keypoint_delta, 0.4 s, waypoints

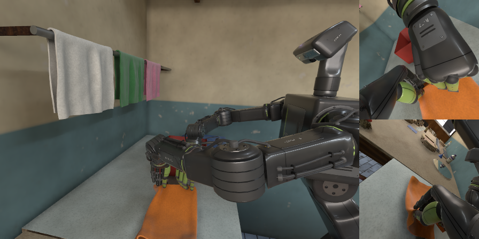R 59 398 623, -1 100 0, -29 0 -96, 0, tips 15 34 124, 21 49 125, 2 49 125, -13 47 121, -27 49 109. L -44 400 640, 1 100 0, 2 0 -100, 0, tips 15 -41 124, 20 -54 126, 5 -53 125, -12 -47 122, -27 -49 109. Base. Camera 487, 1 21 98, 100 -4 0

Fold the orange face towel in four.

R501529503501500501501501501t506538481i498480490m503491495r500500500l500500500 L501528505499499500499499500t504468483i499523489m500509496r500500500l500500500 B500500500
